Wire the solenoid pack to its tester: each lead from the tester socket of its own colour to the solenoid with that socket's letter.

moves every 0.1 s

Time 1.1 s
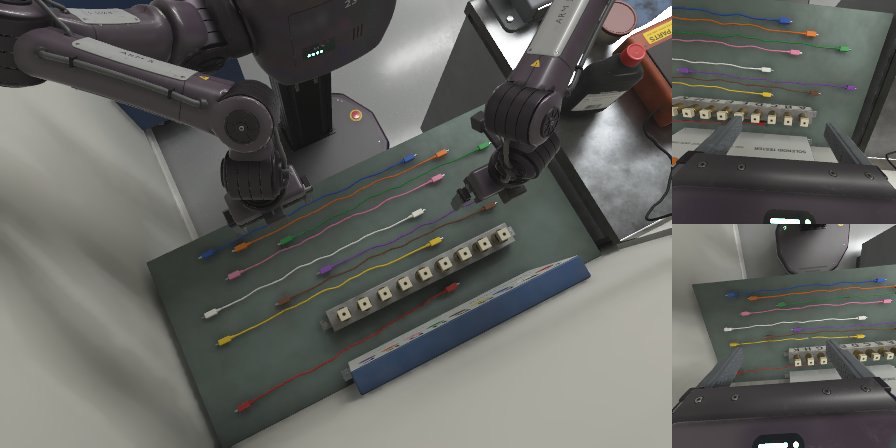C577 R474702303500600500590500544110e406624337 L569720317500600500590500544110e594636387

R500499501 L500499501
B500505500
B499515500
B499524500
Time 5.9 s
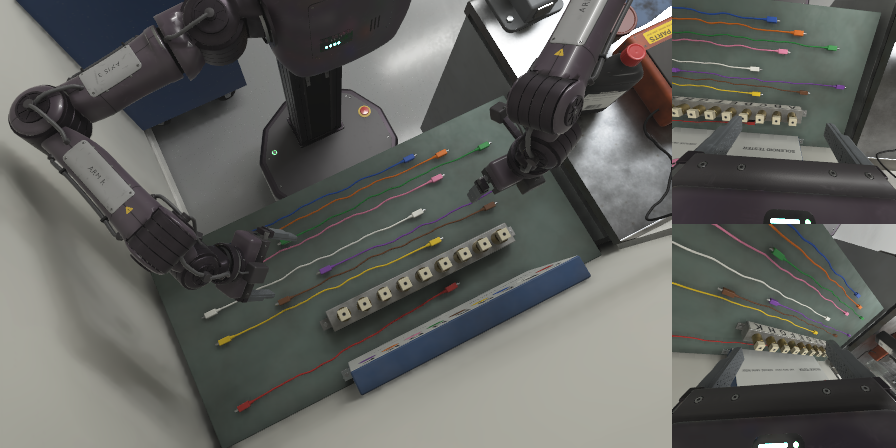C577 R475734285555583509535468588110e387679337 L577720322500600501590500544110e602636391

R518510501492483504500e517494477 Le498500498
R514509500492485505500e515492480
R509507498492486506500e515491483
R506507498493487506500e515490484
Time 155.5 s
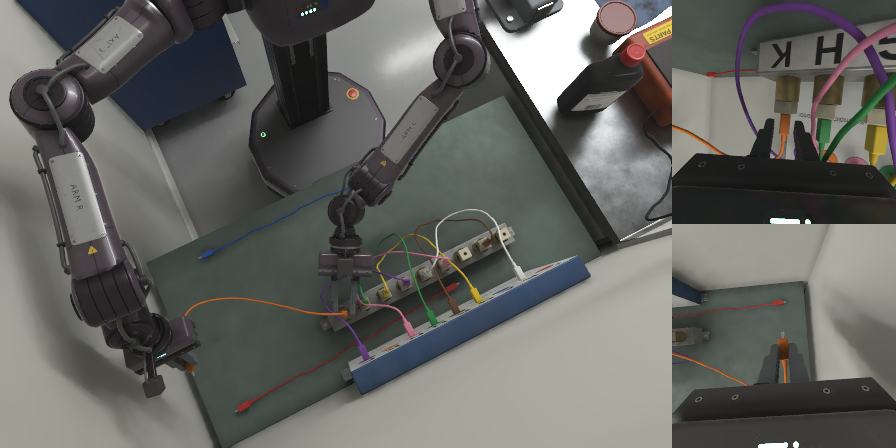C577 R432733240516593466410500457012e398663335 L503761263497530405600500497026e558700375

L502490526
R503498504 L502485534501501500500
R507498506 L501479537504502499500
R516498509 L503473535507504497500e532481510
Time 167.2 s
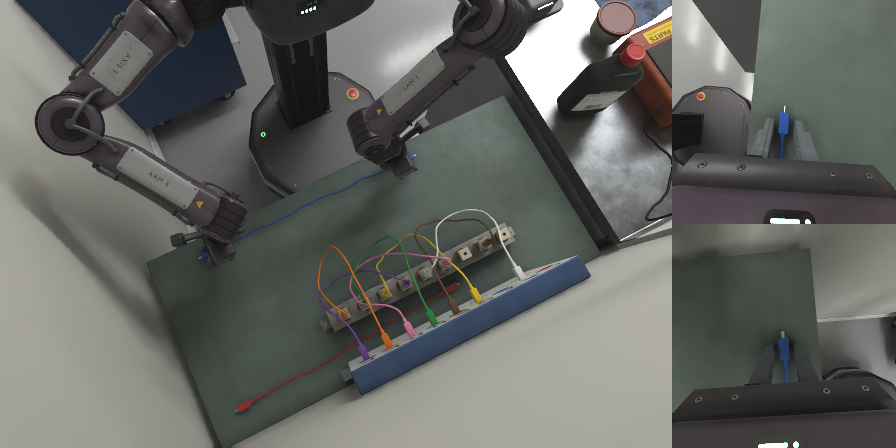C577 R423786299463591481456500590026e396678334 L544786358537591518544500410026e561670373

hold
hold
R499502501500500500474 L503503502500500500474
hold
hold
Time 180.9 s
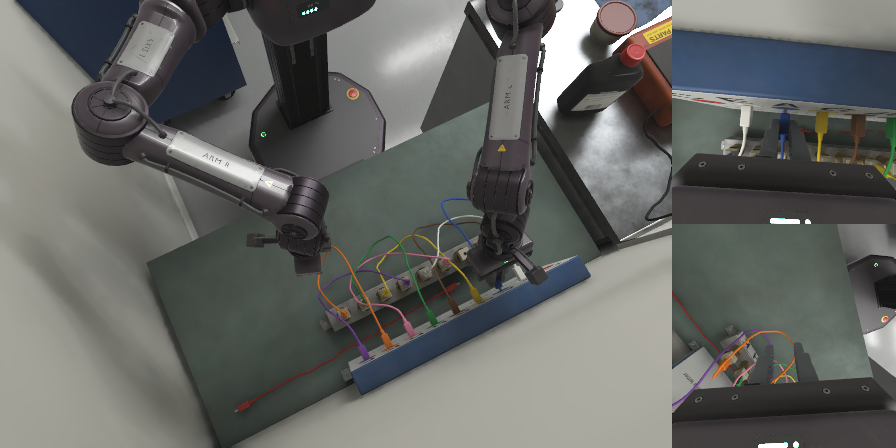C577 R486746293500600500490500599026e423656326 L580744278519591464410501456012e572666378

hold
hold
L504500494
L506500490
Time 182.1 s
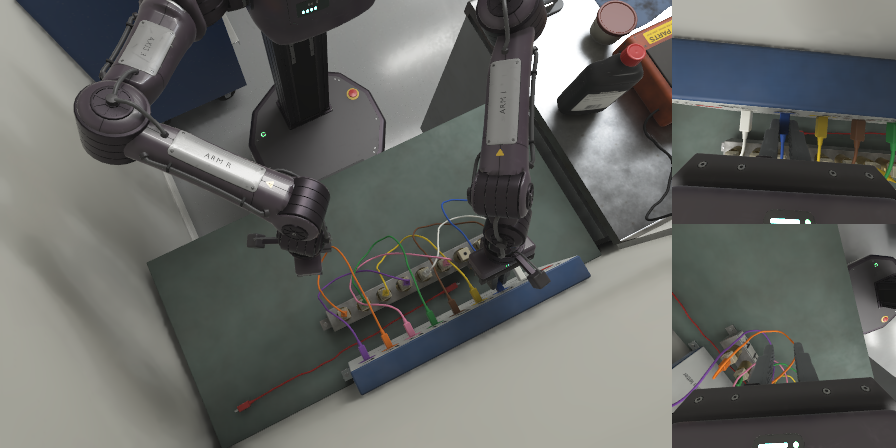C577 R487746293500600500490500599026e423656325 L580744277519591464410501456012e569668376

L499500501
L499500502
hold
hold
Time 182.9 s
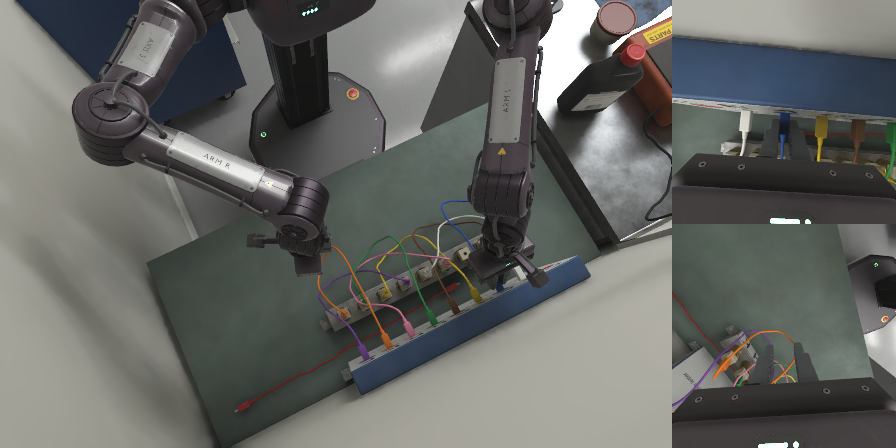C577 R486746293500600500490500599026e423656326 L580744277519591463410501456018e571667377

hold
hold
R500499503 L501498503
R498499506 L500495504
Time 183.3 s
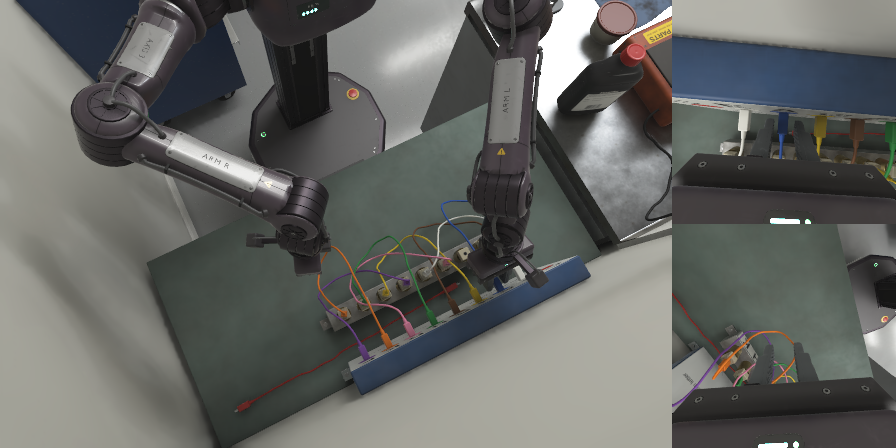C577 R486746293500600500490500599026e422656326 L580744277519591463410501456026e571667377

R496499511 L499490507
R492499518 L496482512
R489499525 L495476516500498501500
R487499530 L495477521500494502500
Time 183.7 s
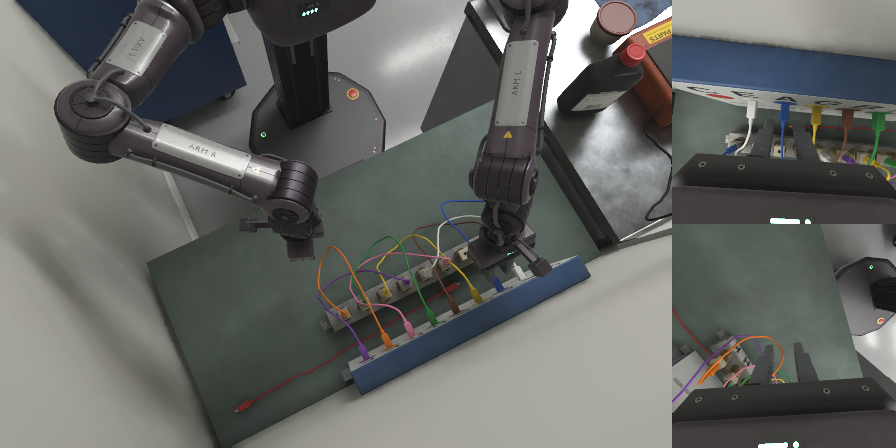C577 R482746301500600500490500599026e417657327 L578736282519591464411500454026e575661380

R487499531e484495507 L496483525500490503500
R488499529e487490508 L498492527500486504500
R489499525 L499500528501484505500
R492500519 L500503529501483505500
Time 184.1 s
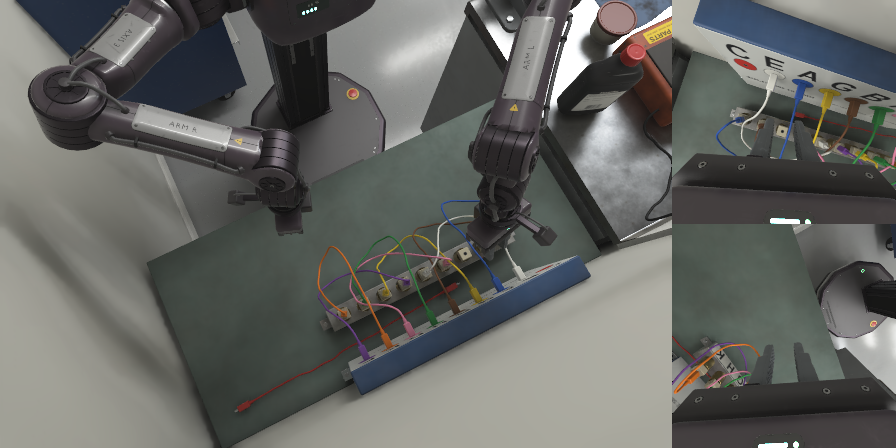C577 R477746313500600500490500599026e409655331 L577733293521593468424495436026e582658385

R495500512 L499503529501482505500e508496507
R498499506 L499503529501482504500e505491508
L498503529501483504500e505491508
L498503529501483505500e506492508
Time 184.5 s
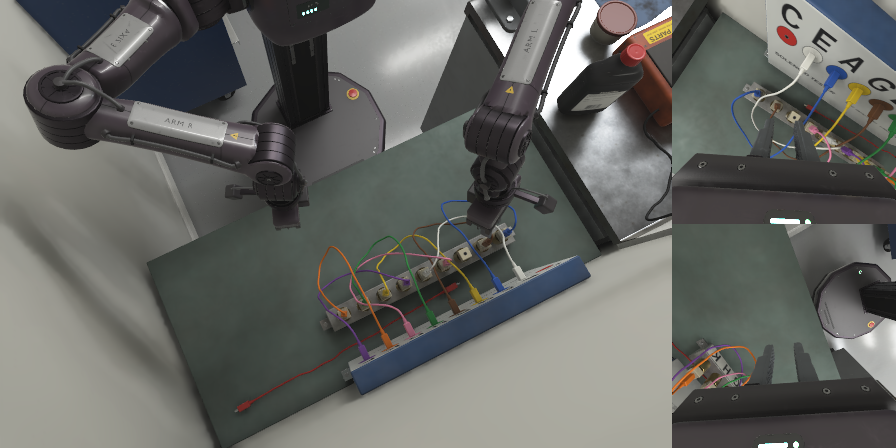C577 R476746315500600500490500599026e407656332 L576735305522594475444491418026e586654390

L498503529501482505500e505492508
L499503529501482505500e505492509
L498503529501483505500e505492509
L499502529501483505500e505491510
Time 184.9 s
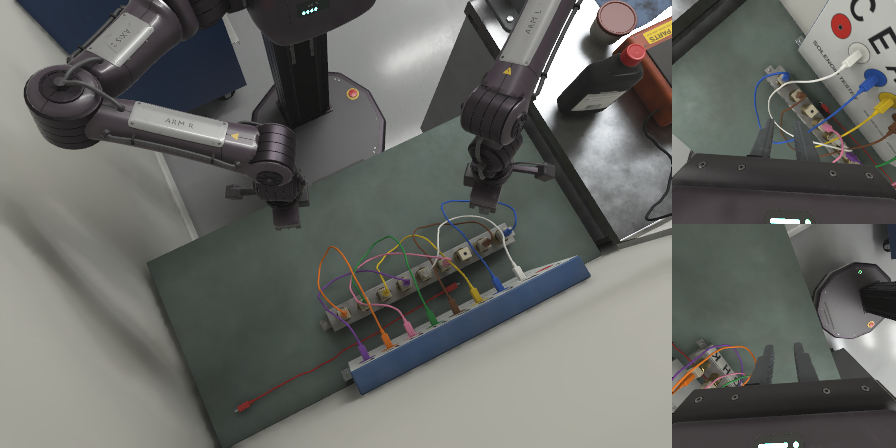C577 R476746315500600500490500599026e407655332 L575737318521596482468489406026e590650395

L499503529501482505500e505492510
L500504529501482505500e506494510
L502504529501482505500e509499511
L503504529501483505500
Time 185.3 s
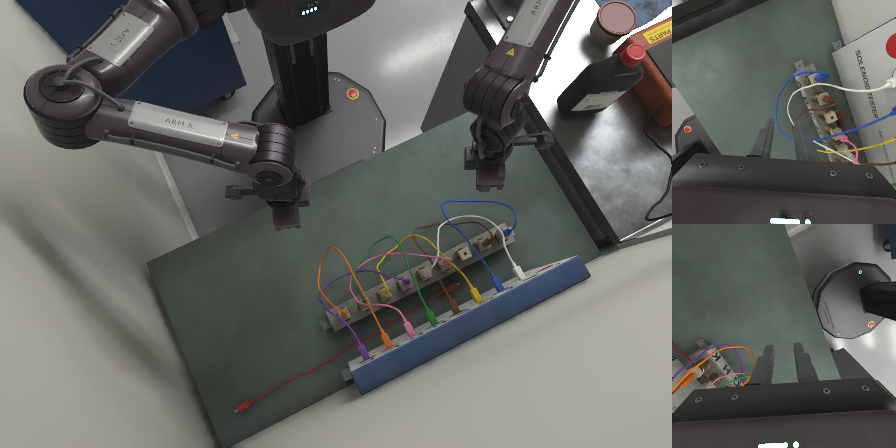C577 R476746315500600500490500599026e407655332 L576738330518598488496489401026e593647401

L504504528501483505500
L505505528501483504500e510500514
L505505528501482504500e508497515
L504504528501482505500e510500516
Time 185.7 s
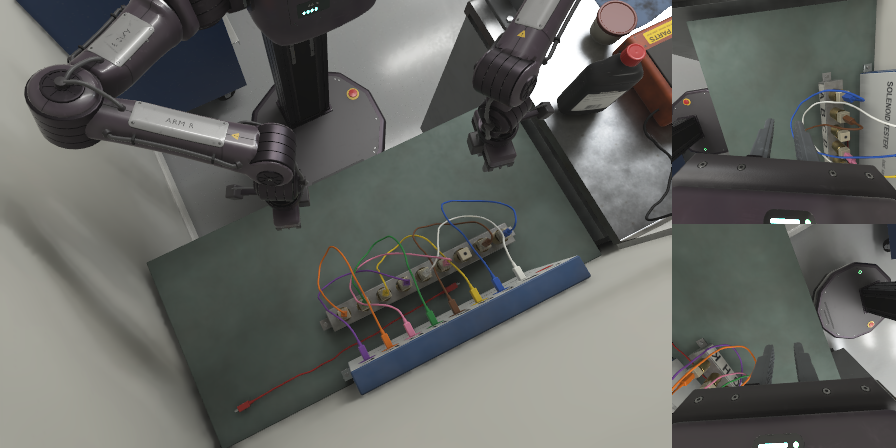C577 R476746315500600500490500599026e407656332 L578741342513599494524491403026e599648408

L504505529501483505500
L505505528501483505500
L505505528501482505500
L504504528501482505500
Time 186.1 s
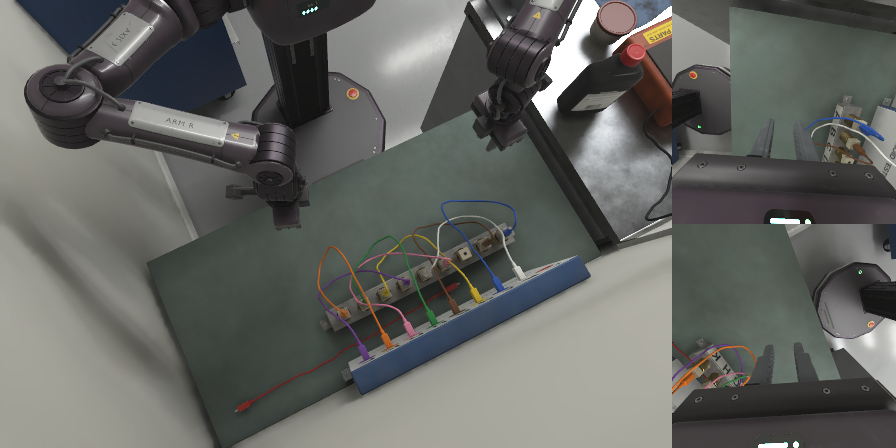C577 R476746315500600500490500599026e407655332 L580743354507600498549495413026e605651418

L504504527501483504500
L503505526501484504500
L503504524500485504500
L503503518500489503500
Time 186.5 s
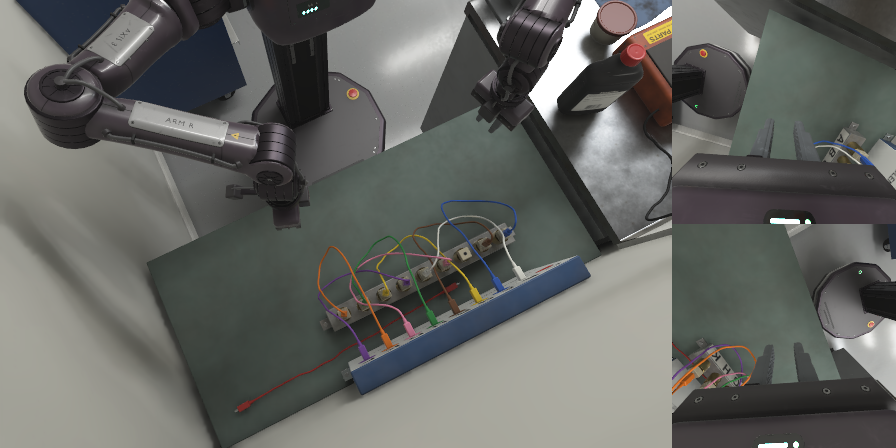C577 R476746315500600500490500599026e407655332 L582745364501600499569499427026e610655429

L502501512501493502500
L500501506
L499500502500499500500
hold
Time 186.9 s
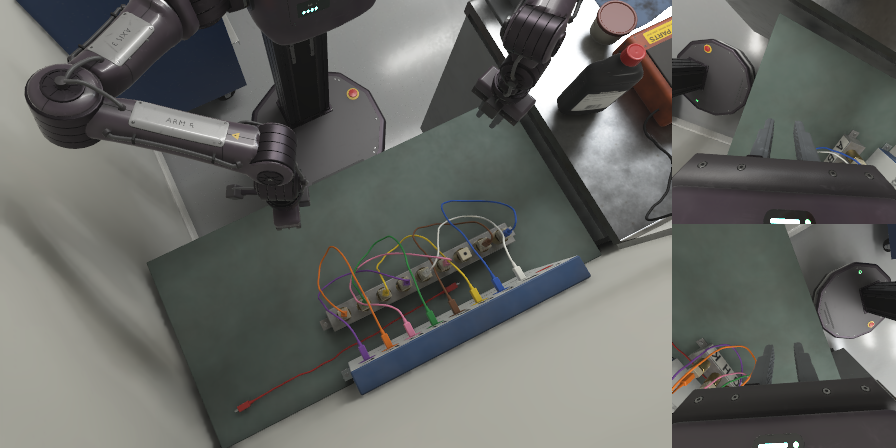C577 R476746315500600500490500599026e407655331 L582746366500600500572500430026e611656431

hold
hold
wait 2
R498500500 L499499500
hold
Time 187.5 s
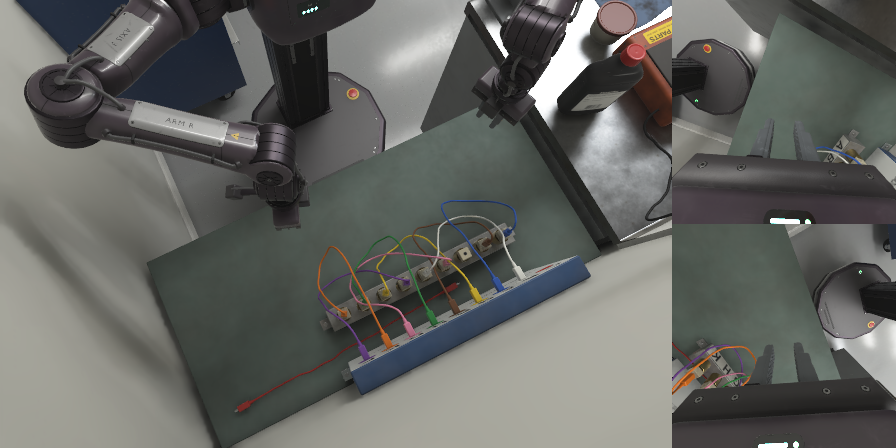C577 R476746315500600500489500599026e407655332 L582745366500600500572500430026e611656431

R499499501
hold
L500500501
B503501500
B511504500
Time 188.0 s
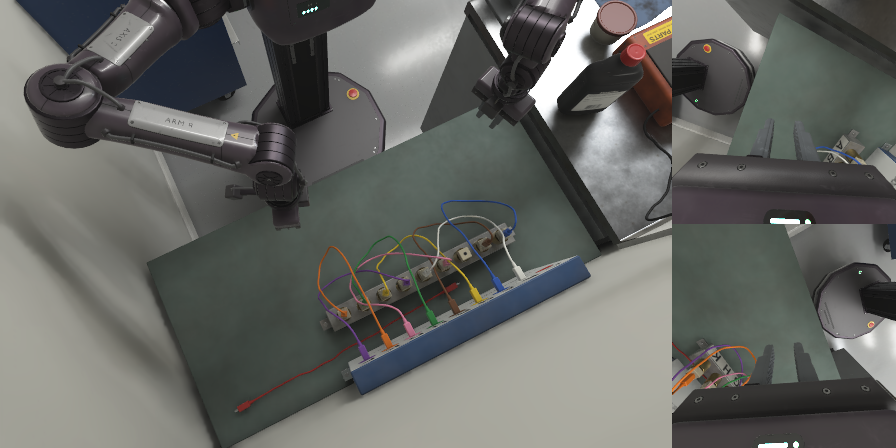C577 R476746315500600500490500599026e407655331 L582745366500600500572500430026e611656431

B523508500
B533511500
B538512500
B538512500
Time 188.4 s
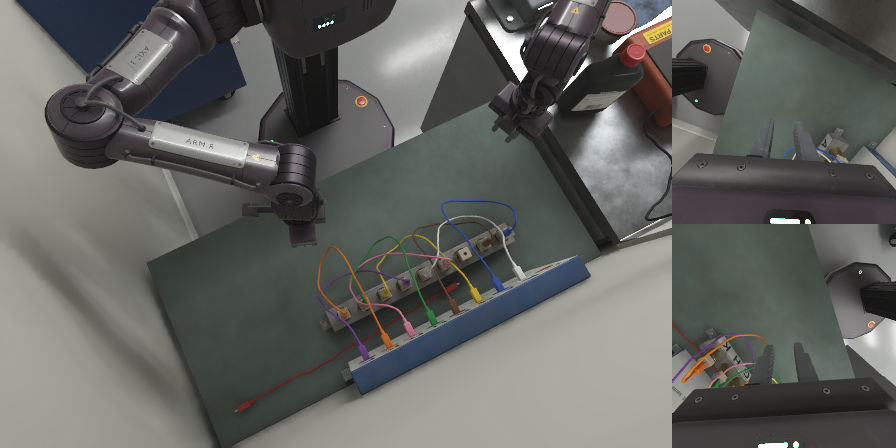C577 R486746304500600500490500599026e417656321 L592746356500600500572500430026e621656421

B534511500
B525508500
B513504500
hold
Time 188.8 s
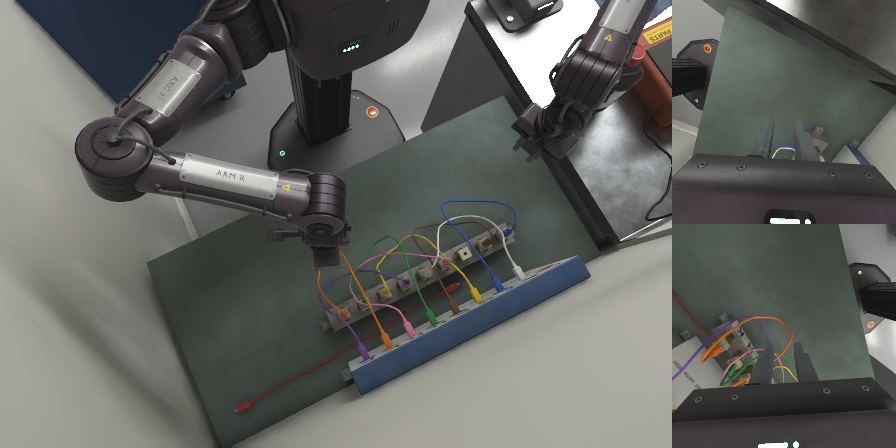C577 R495746295500600500489500599026e425655313 L601746347500600500572500430026e629656413

hold
hold
hold
hold
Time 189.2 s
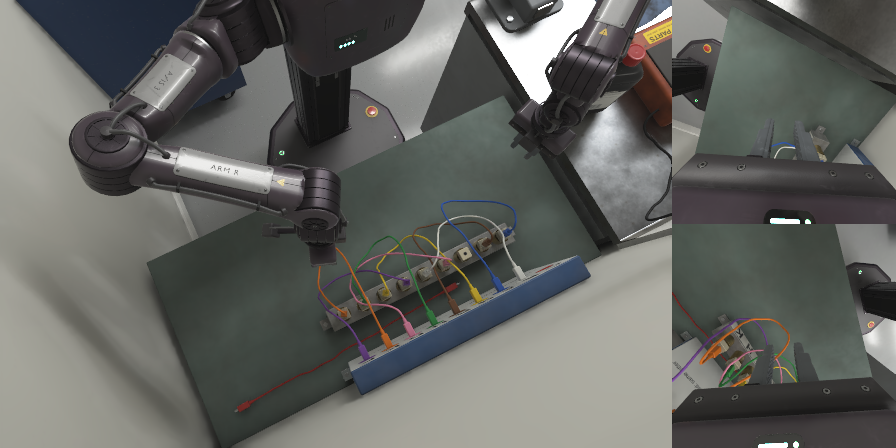C577 R493745297501600500490500599026e425655313 L599745348500600500572500430026e629656413

hold
hold
hold
hold
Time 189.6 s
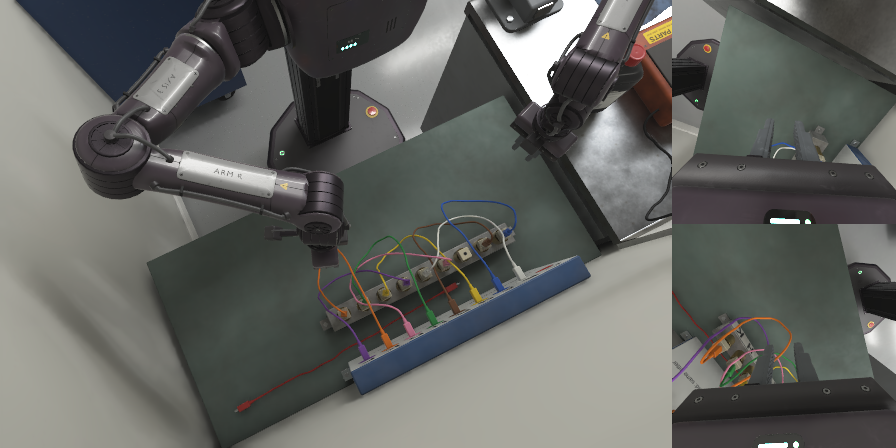C577 R494746296500600500489500599026e425655313 L600746348500600500572500430026e629656413

hold
R497498494499499501500 L503499503
R493495486 L507499507
R487490477498498503500 L513497512
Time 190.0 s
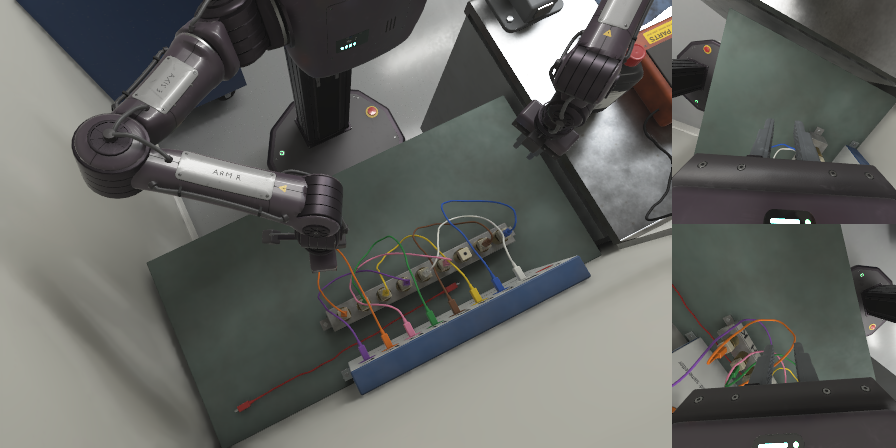C577 R492745293499600499489501599026e425655313 L601745349500600500572500430026e629657415

R482487468496497504500 L518496516
R479485461495496505500 L519496517
R478485458496496505500e509486501 L517497515
R478486457496496505500e514482501 L511498510
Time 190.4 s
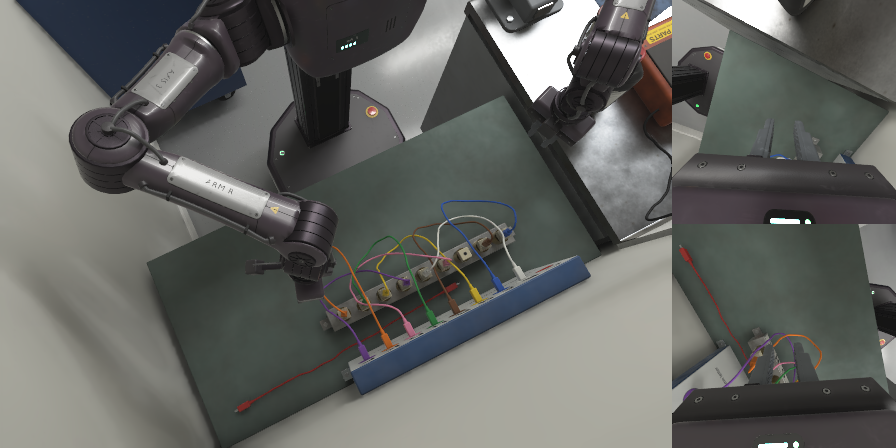C577 R484739277493600494483505598026e426652314 L609744355500600500572500430026e631659424

R477488456495496505500e513487500 L506499506
R477497458495496505500 L502499503
R478507460495495506500
R479517461495495506500
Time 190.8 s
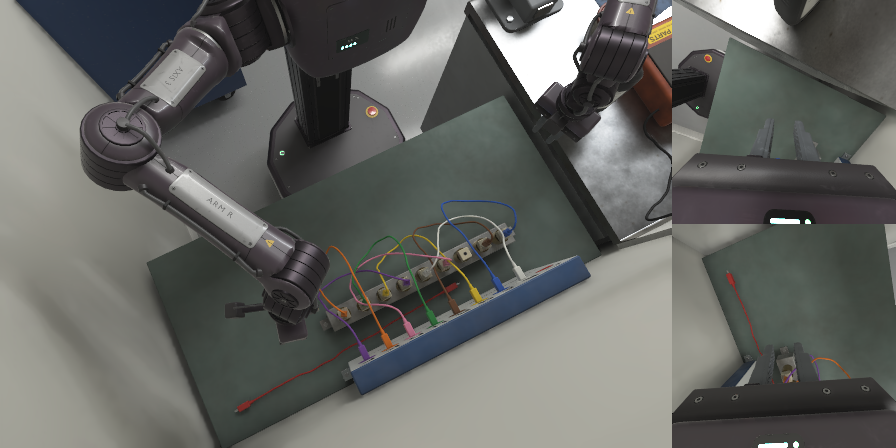C577 R474738258485598487476509597026e430649313 L611744357500600500572500430026e631660426

R480523461495496505500
R479527462495496505500
R480527462495496505500e513525487 L499499501
R480526463495496505500e511531487
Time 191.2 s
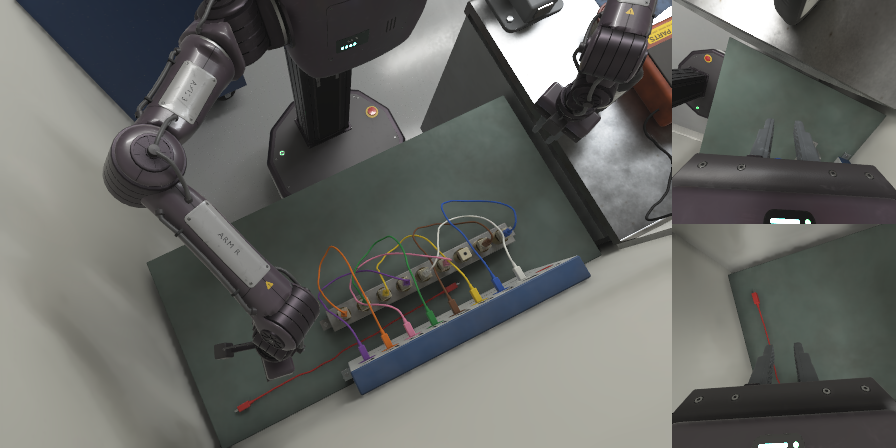C577 R465748240479595479469513594026e436656308 L611744357500600500572500430026e631660426

R480527463495496505500e512533489
R481529464495495505500e514535490
R482530467495496505500e516537491
R484532473495496504500e513536494
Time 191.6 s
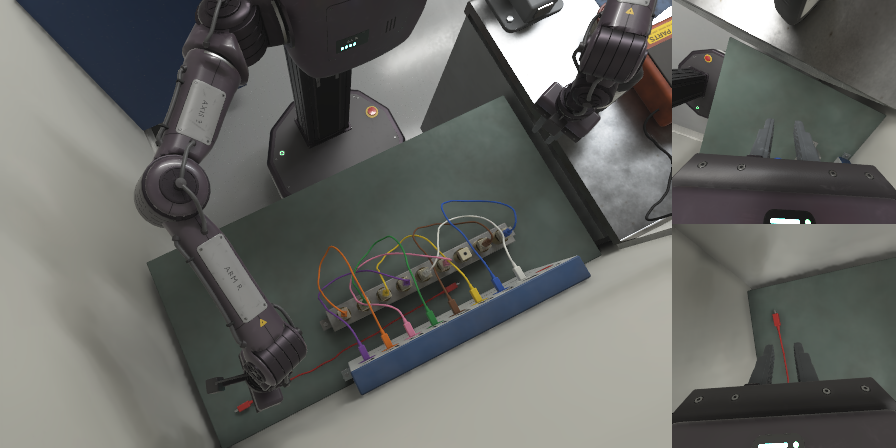C577 R458759226474593473462516591026e441671304 L611744357500600500572500430026e631660426

R486532480495496504500e514531495
R489526488496498503500e512523498
R494517495498499502500
R498508499499499501500
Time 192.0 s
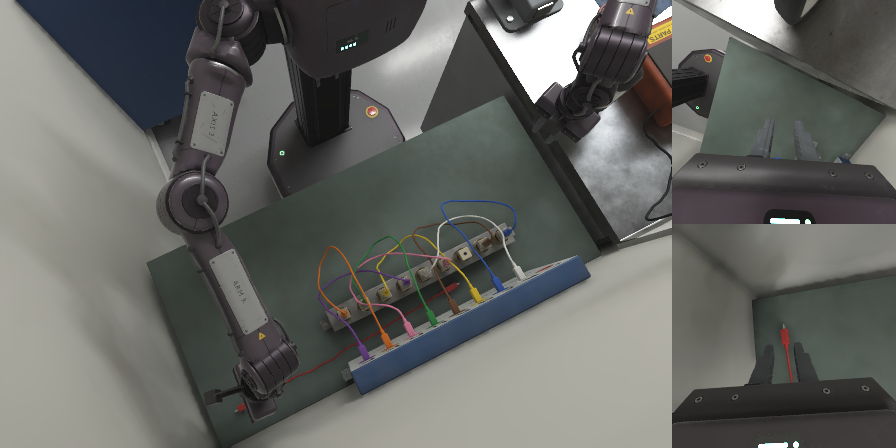C577 R452772217470589467457518589026e445680303 L611744356500600500572500430026e631660426

R500502501
hold
hold
R496509499500498500500
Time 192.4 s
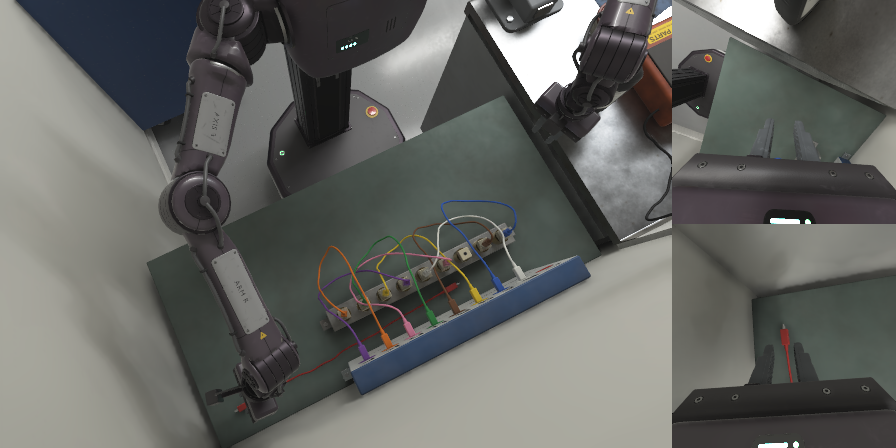C577 R452773217470589466457519588026e445681303 L611744357500600500572500430026e631660426

R494519497500496500500
R493524495
R493524494499498500500
R494517496499498500500
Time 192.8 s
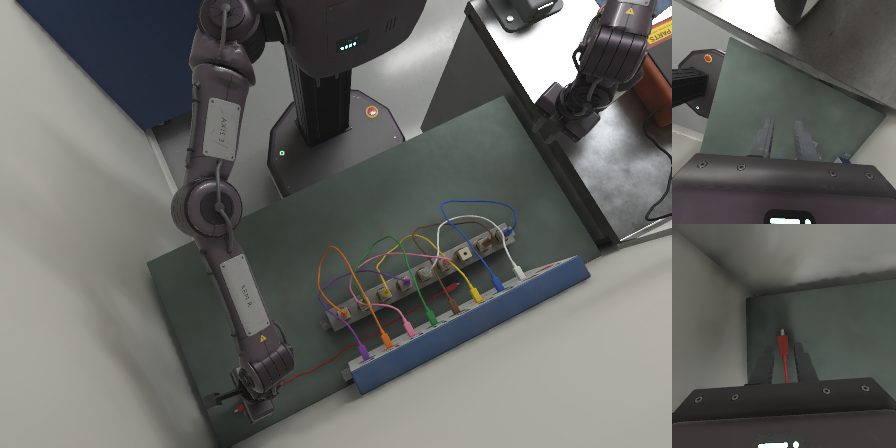C577 R449783214471589465453519586026e449688303 L611744356500600500572500430026e631660426

R497509498
R498503500
hold
hold
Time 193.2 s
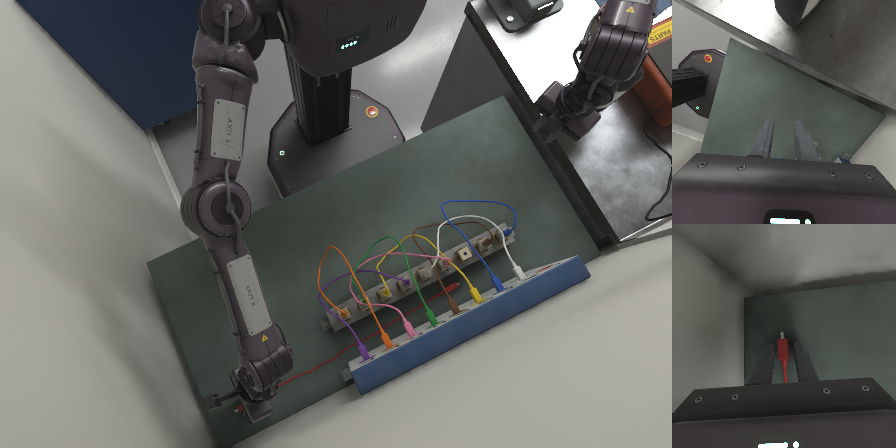C577 R448785213471589464452519586026e451691303 L611744357500600500572500430026e631660426

hold
R499502501500500499474
hold
hold
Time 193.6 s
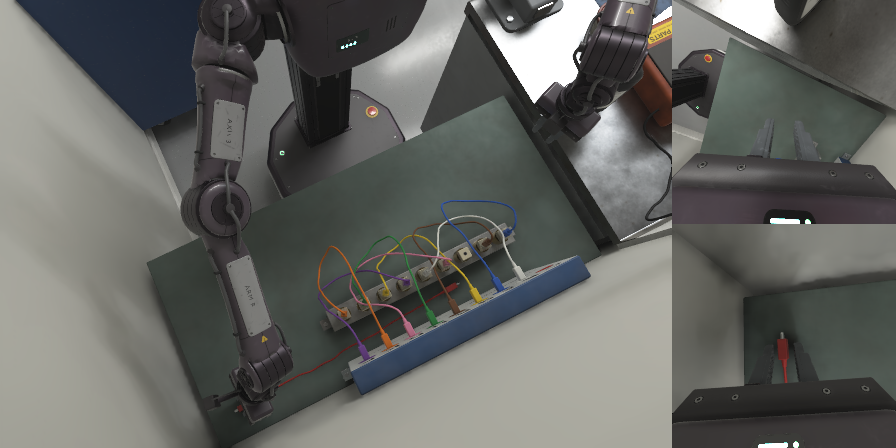C577 R448785213472589465452519586026e451690303 L611744357500600500572500430026e631660426

hold
hold
hold
R499500501
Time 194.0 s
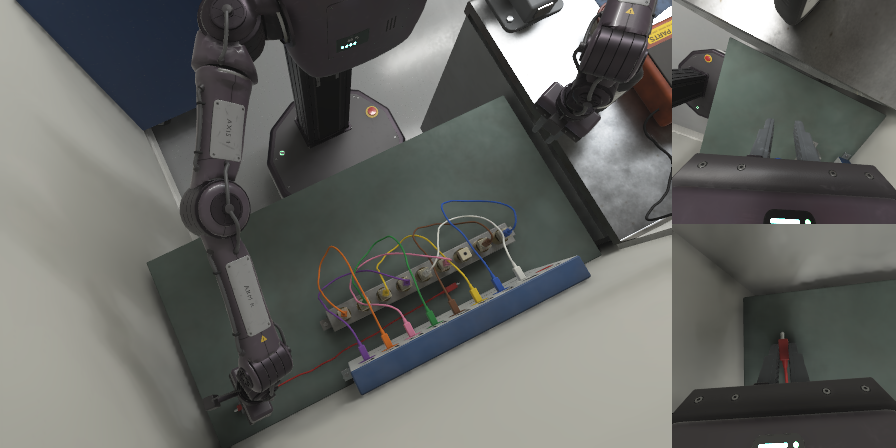C577 R448785213472589464452519586012e450691303 L611744357500600500572500430026e631660426

R499495502
R498488502
R498475504500500501500
R498464506500499501500
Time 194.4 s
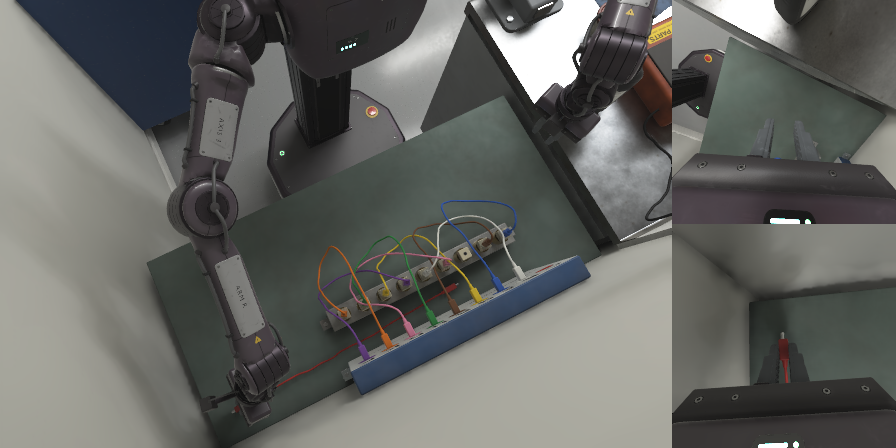C577 R448778214471589464452519585012e447686303 L611744356500600500572500430026e631660426

R499456506499496503500
R499453505499492505500
R500450504499489507500
R501449503499487509500
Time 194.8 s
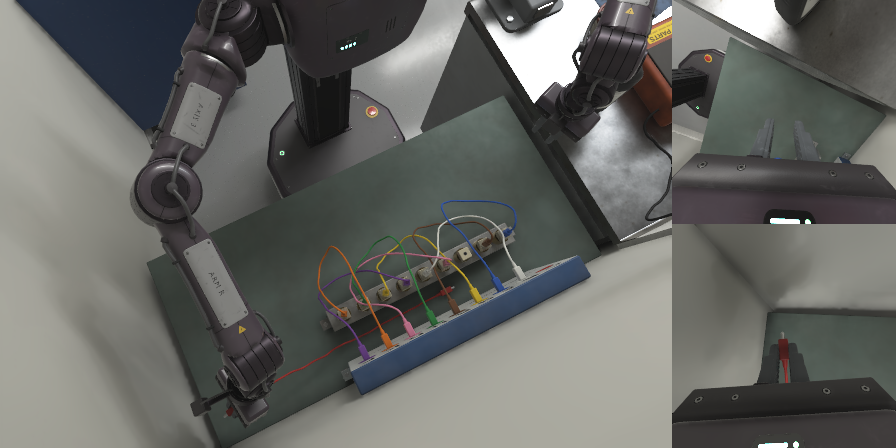C577 R448757215469586458439516578012e436673305 L611744357500600500572500430026e631660426

R502447503499486510500
R502447503499486510500
R502447503499486510500
R502447503498486509500
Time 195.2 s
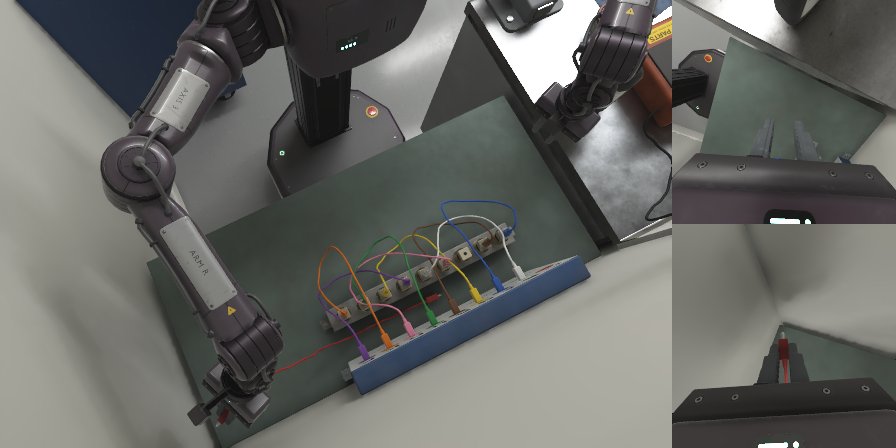C577 R449737216467581451424507564012e430662309 L611744357500600500572500430026e631660426

R501448503497486508500
R500450502495486508500
R499453501493486506500
R499455501491486504500
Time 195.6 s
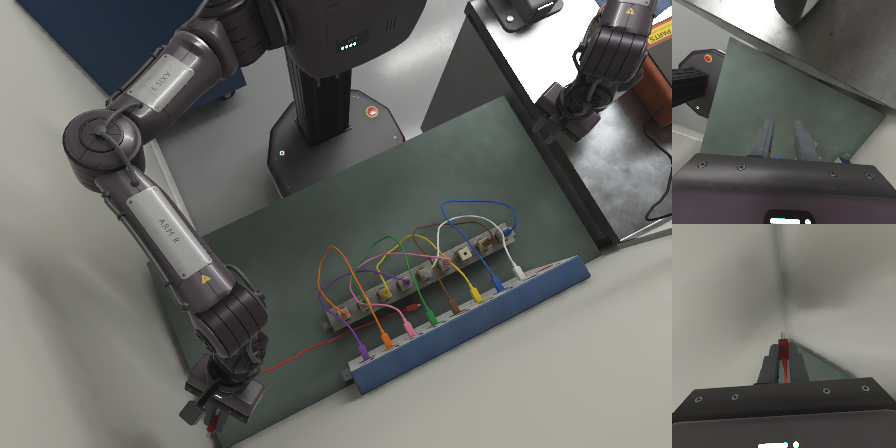C577 R449713216471572437410502543012e422656315 L611744357500600500572500430026e631660426

R498455501489487503500
R498456501489487503500
R499455501489486502500
R498455501488486502500
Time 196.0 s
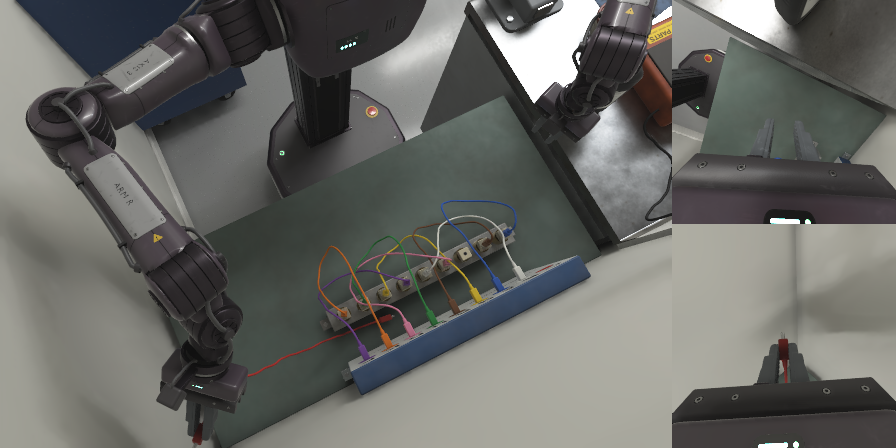C577 R448696216482561423403504526012e409657324 L611744357500600500572500430026e631660426

R498455501488486503500
R499456502489486503500
R499456504489487502500
R498458507490487502500
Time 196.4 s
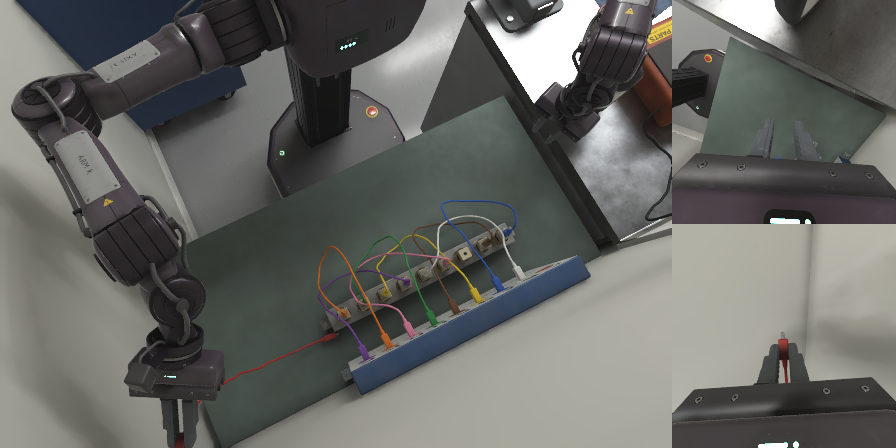C577 R448674217499544410400502502012e399663332 L611744356500600500572500430026e631660426

R495465516492487502500
R492473527495488501500
R489482538499490501500
R488488546501490501500
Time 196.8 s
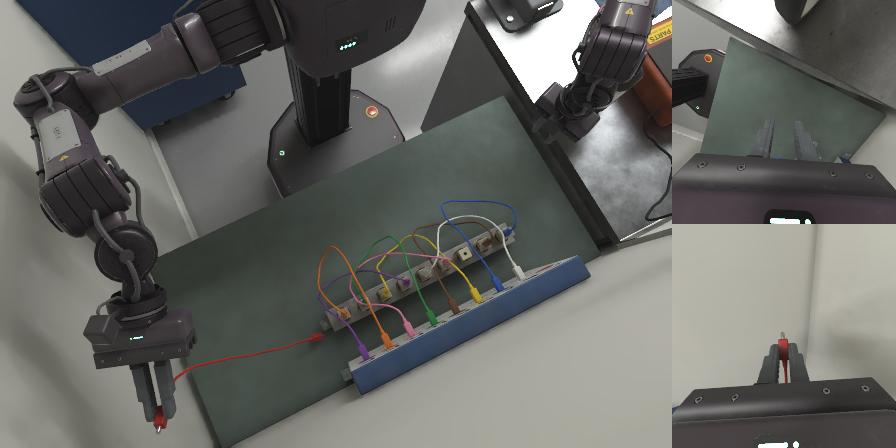C577 R444664230514539409401500485012e392674340 L611744357500600500572500430026e631660426

R487490549502490500500
R486491549502491500500
R486491549503491501500e493517516
R486491549503491501500e493511518
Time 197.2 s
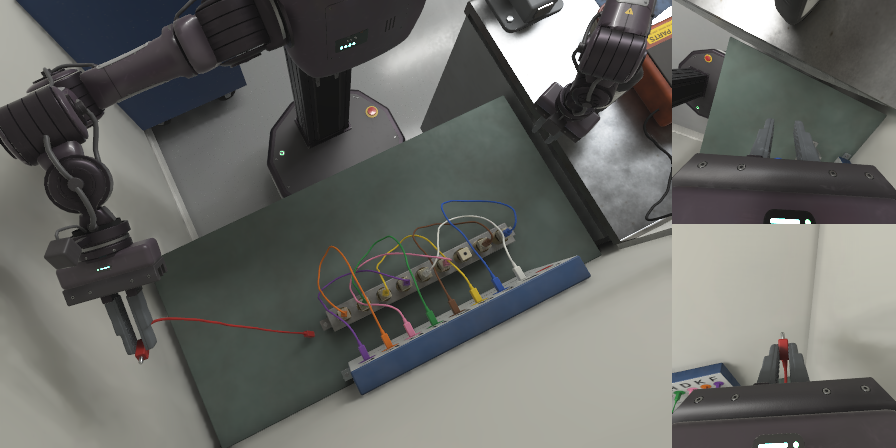C577 R437660251526541413404499471012e388685348 L611744357500600500572500430026e631660426

R488493542503492501500e494505516
R491493533502494500500e493498519
R493494529502494500500e492494523
R492494532502494501500e491493529
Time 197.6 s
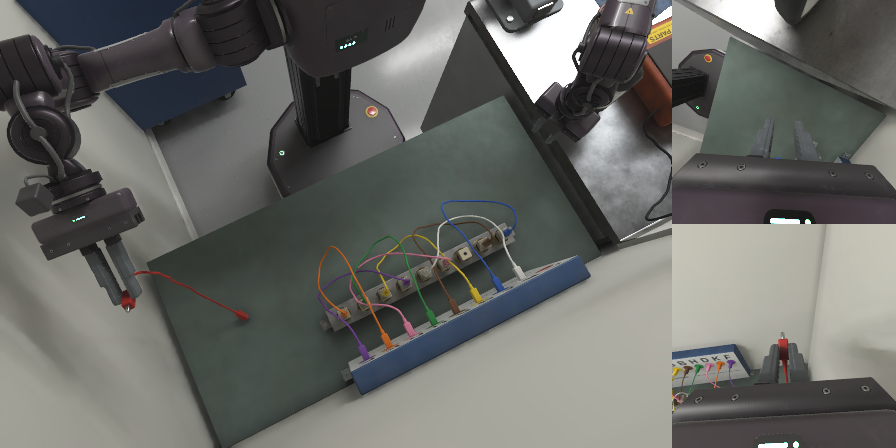C577 R433657266535543417408500462012e385686357 L611744356500600500572500430026e631660426

R490493538502493500500e492494533
R490492537501493500500e494494532
R492493528501494500500e496494525
R496496516e498497513 Le499498497
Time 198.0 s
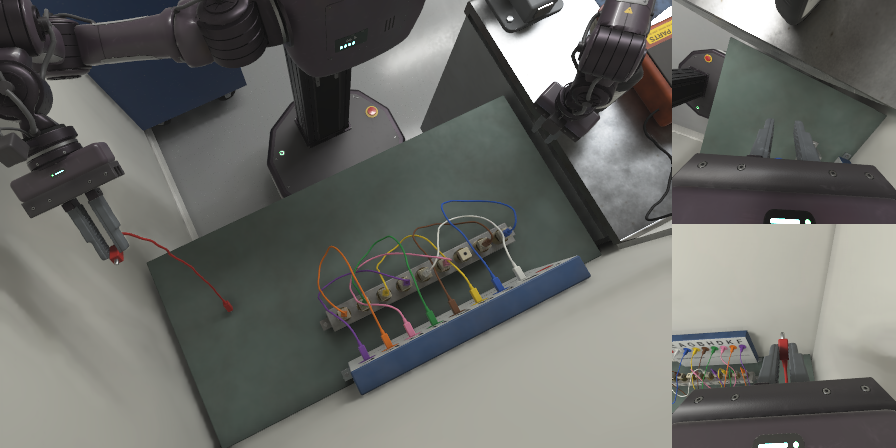C577 R429655280542545421411500454012e382684371 L611744357500600500572500430026e631660426

R499498506
hold
hold
hold
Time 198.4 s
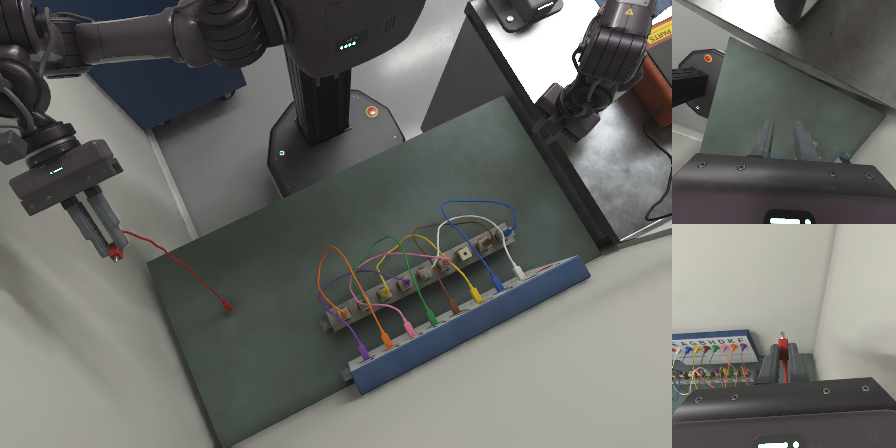C577 R429655280542545421412500453012e382683372 L611744356500600500572500430026e631659425

hold
hold
hold
R505506503501498501500e499496506
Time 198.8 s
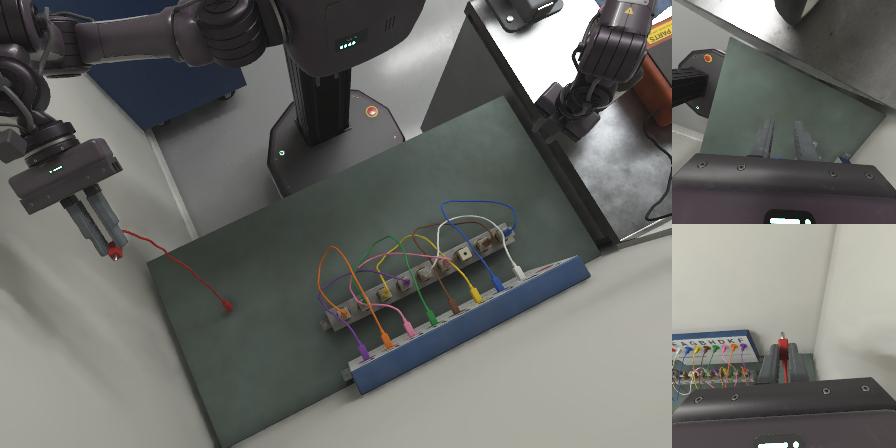C577 R429655280542545421412500453012e382683372 L611744356500600500572500430026e631659426

R511514505502496503500e499495514
R518524508504493505500e500493521
R524533511505490506500e499488525
R529539512507489507500e501483523
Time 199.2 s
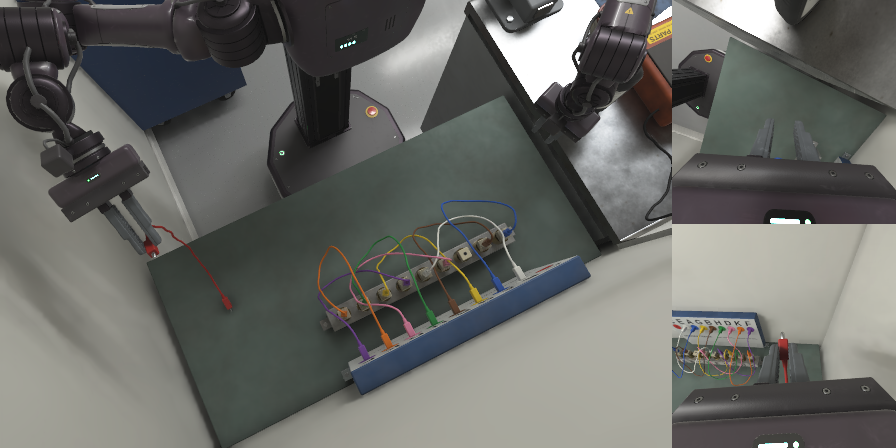C577 R438667283547554430418497443012e382680381 L611743357500600500572500430026e631659425

R531542513507488508500e501487512
R531543513507488508500
R530543512508488508500
R529543512508488508500
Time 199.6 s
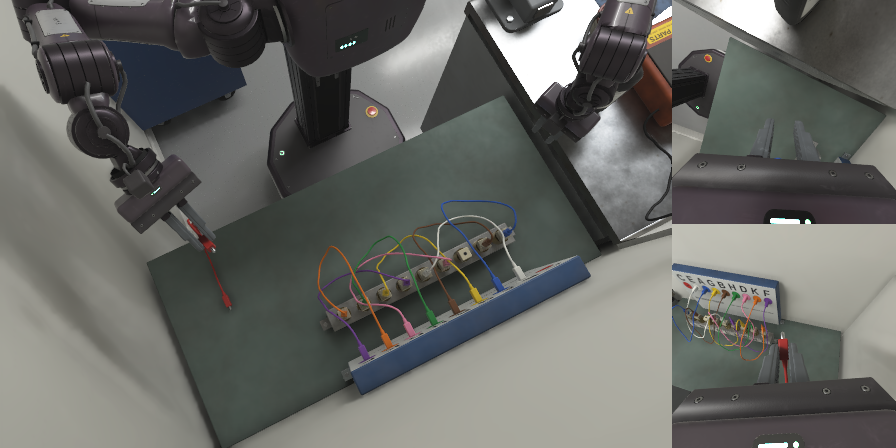C577 R452687288550568446430495429012e382676382 L611744357500600500572500430026e631659426

R529543513507488508500
R530543514507488508500
R529542514508488508500
R529542513508488508500
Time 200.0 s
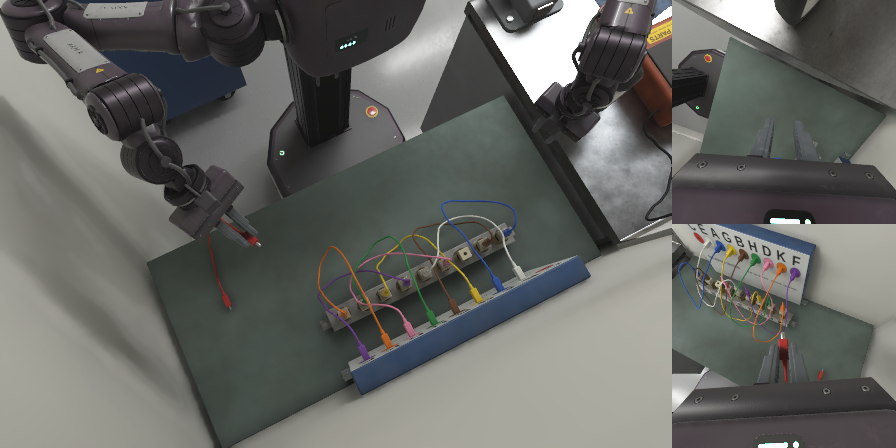C577 R465706293550579464445497416012e382672374 L611744357500600500572500430026e631659426

R529542513507488508500e504501460
R530540515507488508500
R531536517506488509500
R534532520504487510500
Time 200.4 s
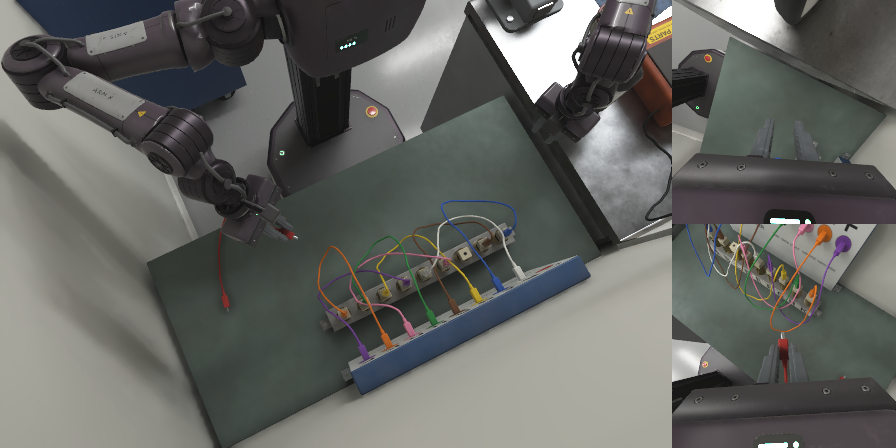C577 R478723299544588481462499407012e386673355 L611744356500600500572500430026e631660426

R536527522503487511500
R537524524503487512500
R538524525502487511500e545513438 Le500501498
R539524525502487511500e550499443
